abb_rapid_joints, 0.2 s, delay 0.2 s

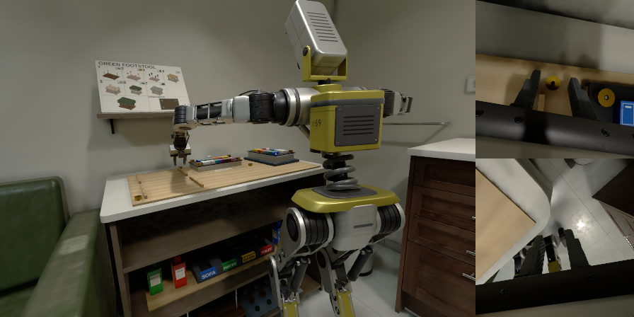R joints 90 62 -84 112 -88 95 61, 407 -272 927, 0 0 -100, -19 -98 0, 31. L joints 86 60 -104 55 -89 40 12, 607 547 849, 56 14 -82, 24 -97 0, 42. Torso joints 356. Base. Camera -634 421 1075, 97 -17 -18, -18 -98 -4
T_ROB_R: MoveAbsJ [89.6,62.4,-84.4,111.8,-88.3,95.2,60.5], vmax, fine, tool0;
T_ROB_R: g_MoveTo 30.6;
T_ROB_L: MoveAbsJ [85.8,59.7,-103.7,54.7,-88.7,40.1,12.2], vmax, fine, tool0;
T_ROB_L: g_MoveTo 42.0;
Set_torso [356.0];
Set_base [0.0,0.0,0.0];

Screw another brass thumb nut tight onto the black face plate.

T_ROB_L: MoveAbsJ [83.4,58.7,-103.5,53.2,-88.0,38.0,11.7], vmax, fine, tool0;
